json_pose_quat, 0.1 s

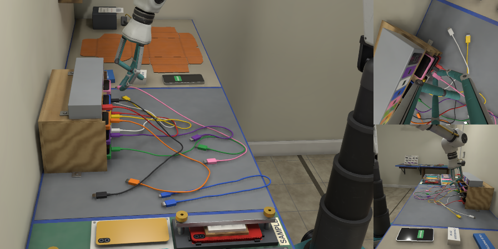R 593 -437 979, 31 -5 -95, -89 35 -31, 37, tips 0 53 154, 10 4 201, -10 4 201. Base. Camera 1068 762 1596, -44 -74 -50, -87 48 5
{"arm": {"position": [0.593, -0.437, 0.979], "rotation": [0.113, -0.560, 0.814, -0.111], "gripper": 0.037, "thumb": [0.000, 0.053, 0.154], "index": [0.010, 0.004, 0.201], "middle": [-0.010, 0.004, 0.201]}, "base": [0.000, 0.000, 0.000]}

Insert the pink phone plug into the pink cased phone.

{"arm": {"position": [0.599, -0.439, 0.979], "rotation": [0.113, -0.560, 0.814, -0.110], "gripper": 0.038, "index": [-0.012, 0.000, 0.193], "middle": [0.012, 0.002, 0.193]}}
